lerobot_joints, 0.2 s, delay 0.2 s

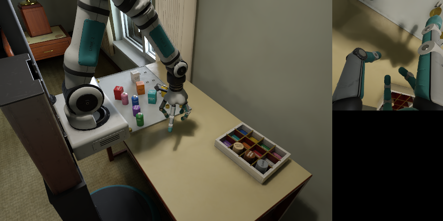R joints 5 14 135 -1 30 24, 425 -33 118, 0 -1 -100, 88 -48 1, 59, tips 0 -38 146, 110 -35 132, 22 30 147, -22 30 146, -112 -36 129. Torso joints 718. Base. Camera -45 -661 799, 43 64 -64, 83 -55 0
{"j1.pos": 5.1, "j2.pos": 14.2, "j3.pos": 135.1, "j4.pos": -0.7, "j5.pos": 30.3, "j6.pos": 24.0, "grip.pos": 37, "thumb_x.pos": 0.0, "thumb_y.pos": -37.7, "thumb_z.pos": 146.4, "index_x.pos": 110.1, "index_y.pos": -35.4, "index_z.pos": 131.8, "middle_x.pos": 22.0, "middle_y.pos": 30.2, "middle_z.pos": 146.5, "ring_x.pos": -22.2, "ring_y.pos": 30.0, "ring_z.pos": 146.4, "little_x.pos": -112.4, "little_y.pos": -36.4, "little_z.pos": 129.5, "t1.pos": 718.2, "forward.pos": 0.0, "left.pos": 0.0, "turn_left.pos": 0.0}

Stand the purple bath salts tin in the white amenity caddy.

{"j1.pos": -10.9, "j2.pos": 9.9, "j3.pos": 141.3, "j4.pos": 0.0, "j5.pos": 28.9, "j6.pos": -6.9, "grip.pos": 37, "thumb_x.pos": 0.0, "thumb_y.pos": -37.7, "thumb_z.pos": 146.1, "index_x.pos": 113.1, "index_y.pos": -36.6, "index_z.pos": 128.6, "middle_x.pos": 21.4, "middle_y.pos": 29.7, "middle_z.pos": 146.3, "ring_x.pos": -21.8, "ring_y.pos": 29.4, "ring_z.pos": 146.3, "little_x.pos": -112.7, "little_y.pos": -36.2, "little_z.pos": 129.0, "t1.pos": 718.2, "forward.pos": 0.0, "left.pos": 0.1, "turn_left.pos": 0.0}
